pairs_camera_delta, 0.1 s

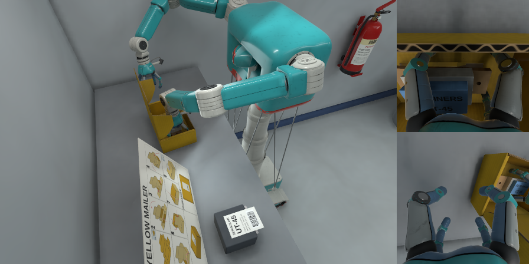R -243 -234 1242, 16 81 56, -21 59 -78, 79, tips 0 -46 123, 46 0 123, 0 46 123, -46 0 123. L -109 -2 1178, 5 66 75, 92 26 -29, 119, tips 0 66 123, 66 0 123, 0 -66 123, -67 0 123. Base. Camera 891, -6 -66 -75

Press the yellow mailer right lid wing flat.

R: position x=-1 y=+1 z=+0 rotation rx=+0.0 ry=+0.1 rz=-0.1 grip=+1 thumb thumb_x=+0 thumb_y=+0 thumb_z=+0 index index_x=+0 index_y=+0 index_z=+0 middle middle_x=+0 middle_y=+1 middle_z=+0 ring ring_x=+0 ring_y=+0 ring_z=+0 | L: position x=+1 y=+6 z=+6 rotation rx=+0.2 ry=+0.1 rz=+0.0 grip=-1 thumb thumb_x=+0 thumb_y=+0 thumb_z=+0 index index_x=+0 index_y=+0 index_z=+0 middle middle_x=+0 middle_y=+0 middle_z=+0 ring ring_x=+1 ring_y=+0 ring_z=+0 | base forward=+0 left=+0 turn_left=+0.0
